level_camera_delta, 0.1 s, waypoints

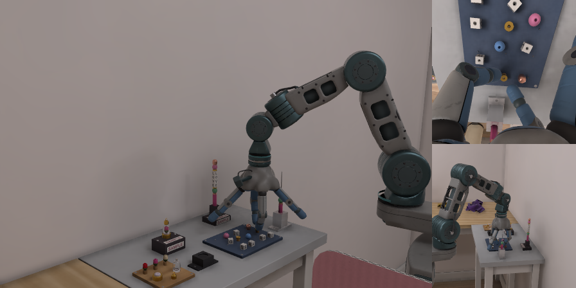R 119 482 1263, 0 100 0, -12 0 99, 19, tips 0 -19 157, 124 0 139, 0 19 157, -124 0 139. Camera 521, 0 21 98, 100 -1 0

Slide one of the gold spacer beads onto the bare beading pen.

R500508500500500500499t500500500i500500500m500500499r500500500
